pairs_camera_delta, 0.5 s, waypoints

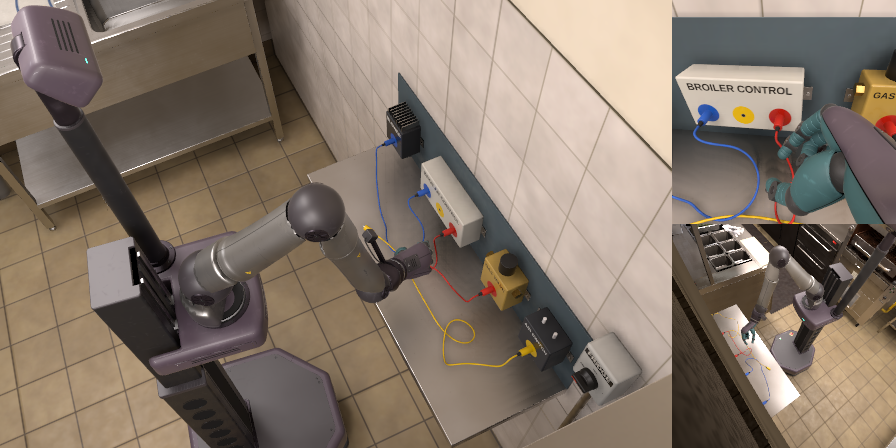R 188 59 1602, 3 -12 99, 95 -31 -7, 12, tips 15 28 124, 15 66 125, 6 43 74, -10 40 65, -21 39 60. Base. Camera 1541, -9 -54 -84

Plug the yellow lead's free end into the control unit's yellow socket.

position x=-55 y=-61 z=+76 rotation rx=-3.7 ry=-17.2 rz=-17.9 grip=-1 thumb thumb_x=+0 thumb_y=-1 thumb_z=+0 index index_x=+0 index_y=+0 index_z=+0 middle middle_x=+0 middle_y=+0 middle_z=+0 ring ring_x=+0 ring_y=+0 ring_z=+0 little little_x=+0 little_y=+0 little_z=+0 | base forward=+0 left=+0 turn_left=+0.0
